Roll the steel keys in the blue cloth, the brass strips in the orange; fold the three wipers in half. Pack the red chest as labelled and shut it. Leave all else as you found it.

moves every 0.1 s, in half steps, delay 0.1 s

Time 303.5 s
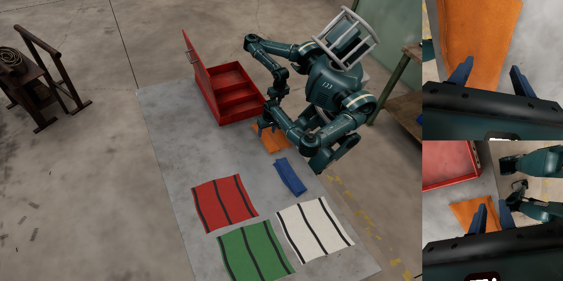C551 R585801549500600500594500533024e552744617 L568817508500600500406500467073e598755441

L500522506
L499522504
L499520502
L500520500
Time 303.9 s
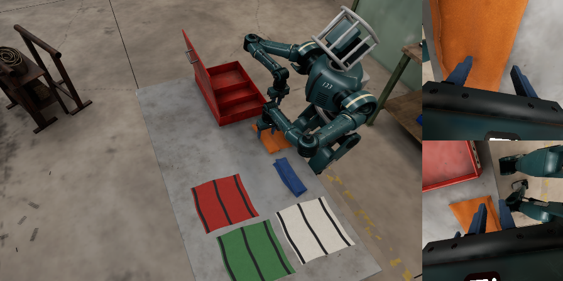C551 R585801549500600500594500533024e552744617 L567823509500600500406500467073e597758442

L500518500
L500518500
L500516500
L500510500
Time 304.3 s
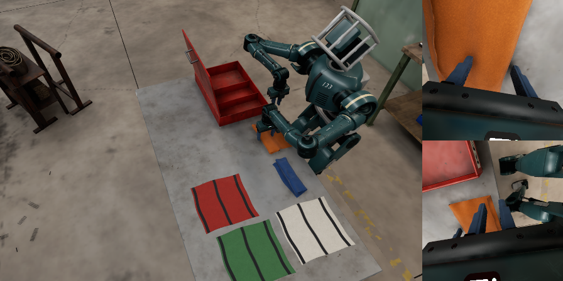C551 R585801549500600500594500533024e552744617 L567826509500600500406500467073e597760442

hold
hold
L500500500500500500492
hold
L498500499500500500494
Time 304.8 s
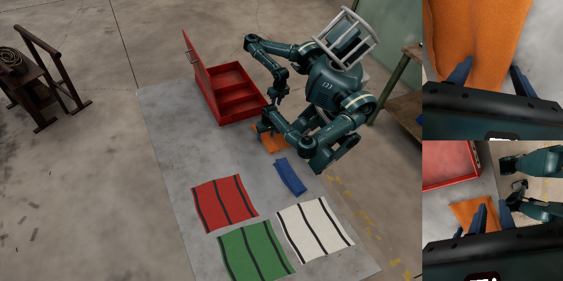C551 R585801549500600500594500533024e552744617 L567826509500600500406500467065e597760442

hold
hold
L500500500500500500492
hold
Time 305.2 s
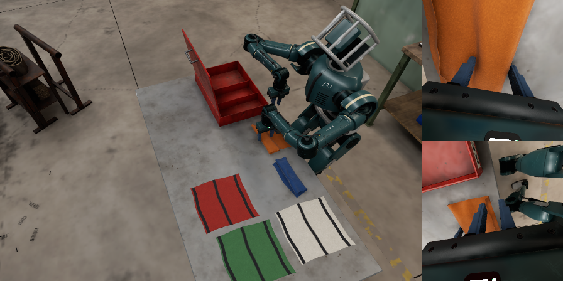C551 R585801549500600500594500533024e552744617 L567826509500600500406500467058e597760442

L500500500500500500497
hold
L500500500500500500492
hold
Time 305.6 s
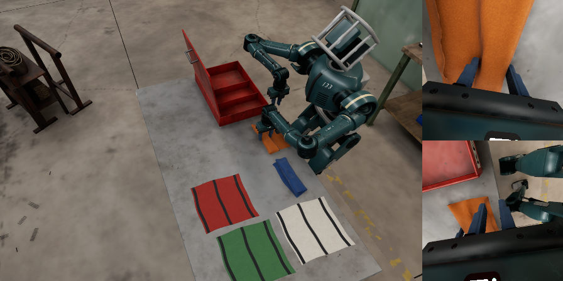C551 R585801549500600500594500533024e552744617 L567826509500600500406500467048e597760442

L500500500500500500492
hold
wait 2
L500494500
L500488500
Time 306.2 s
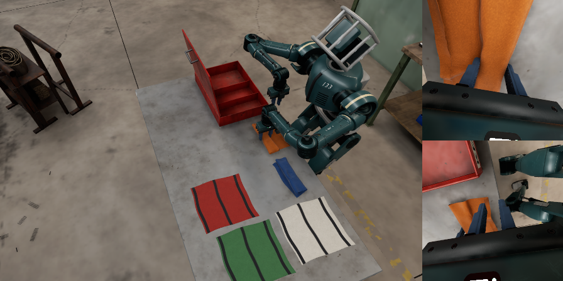C551 R585801549500600500594500533024e552744617 L567826509501600500406500467046e597760442

L498484499
L498482499
L500482500
L500478500
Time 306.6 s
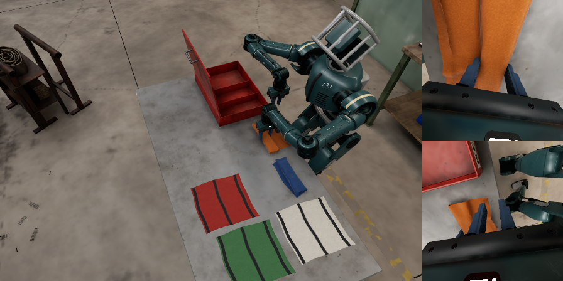C551 R585801549500600500594500533024e552744617 L567823509500600500406500467046e597759442

hold
hold
L499496502
hold
